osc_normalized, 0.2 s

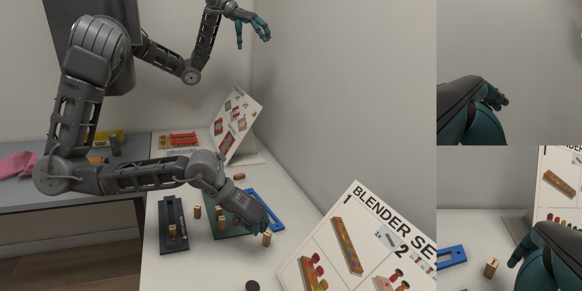R 380 -461 82, 18 20 -96, 77 -64 1, 26, tips 15 18 124, 15 75 125, 6 43 74, -10 40 66. L 529 55 498, 33 -10 -94, -60 74 -29, 96, tips 15 12 123, 21 -106 124, 4 -106 125, -13 -107 122. Base. Camera 191 -927 562, 19 88 -44, 98 -20 1

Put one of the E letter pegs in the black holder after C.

[0.145, -0.063, -0.035, 0.028, -0.080, -0.126, 0.45, 0.000, 0.000, 0.000, 0.000, 0.000, 0.000, 0.000, 0.000, 0.000, 0.000, 0.000, 0.000, 0.000, 0.000, 0.000, 0.000, 0.000, 0.000, -1.00, 0.000, 0.000, 0.000, 0.000, 0.000, 0.000, 0.000, 0.000, 0.000, 0.000, 0.000, 0.000, 0.000, 0.000, 0.000]
